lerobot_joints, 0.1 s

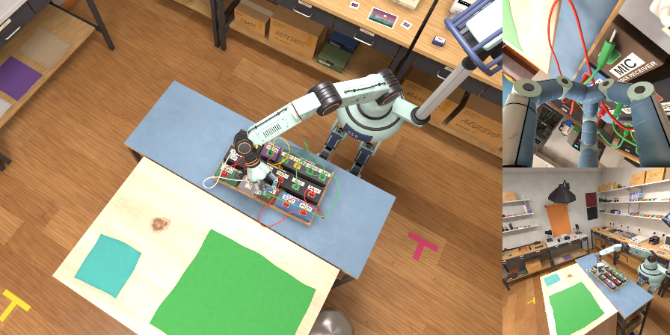R joints 33 51 55 45 82 132, 591 -207 106, 22 61 -76, -97 5 -24, 0, tips 0 -6 131, 1 4 130, -7 10 135. Torso joints 255. Base. Camera 1089 -24 1626, -34 -18 -92, -51 86 2
{"j1.pos": 33.2, "j2.pos": 51.4, "j3.pos": 54.8, "j4.pos": 44.5, "j5.pos": 81.7, "j6.pos": 131.6, "grip.pos": 0, "thumb_x.pos": 0.0, "thumb_y.pos": -5.7, "thumb_z.pos": 130.8, "index_x.pos": 1.2, "index_y.pos": 3.6, "index_z.pos": 130.3, "middle_x.pos": -6.8, "middle_y.pos": 9.6, "middle_z.pos": 134.6, "t1.pos": 255.4, "forward.pos": 0.0, "left.pos": 0.0, "turn_left.pos": 0.0}

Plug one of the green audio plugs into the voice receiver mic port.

{"j1.pos": 33.2, "j2.pos": 51.4, "j3.pos": 54.8, "j4.pos": 44.5, "j5.pos": 81.7, "j6.pos": 131.6, "grip.pos": 12, "thumb_x.pos": 0.0, "thumb_y.pos": 10.4, "thumb_z.pos": 117.7, "index_x.pos": -15.8, "index_y.pos": -8.4, "index_z.pos": 109.2, "middle_x.pos": 16.2, "middle_y.pos": -9.3, "middle_z.pos": 106.6, "t1.pos": 255.3, "forward.pos": 0.0, "left.pos": 0.0, "turn_left.pos": 0.0}
